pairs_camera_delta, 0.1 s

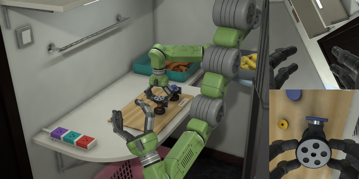R 125 56 1808, 5 90 44, 92 13 -37, 45, tips 18 -32 132, 18 30 130, -18 29 130, -18 -31 130. L -19 61 1112, -39 -90 21, -87 43 23, 61, tips 19 39 147, 18 -39 147, -18 -39 147, -18 39 147. Base. Camera 1697, -4 -90 -44

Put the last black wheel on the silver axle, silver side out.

R: position x=+0 y=+11 z=+5 rotation rx=+0.0 ry=-0.1 rz=+0.1 grip=-15 thumb thumb_x=+0 thumb_y=+8 thumb_z=-3 index index_x=+0 index_y=-11 index_z=-4 middle middle_x=+0 middle_y=-13 middle_z=-5 ring ring_x=+0 ring_y=+13 ring_z=-5 | L: position x=+0 y=+0 z=+0 grip=+1 thumb thumb_x=+0 thumb_y=+0 thumb_z=+0 index index_x=+0 index_y=+0 index_z=+0 middle middle_x=+0 middle_y=-1 middle_z=+0 ring ring_x=+0 ring_y=+1 ring_z=+0 | base forward=+0 left=+0 turn_left=+0.0
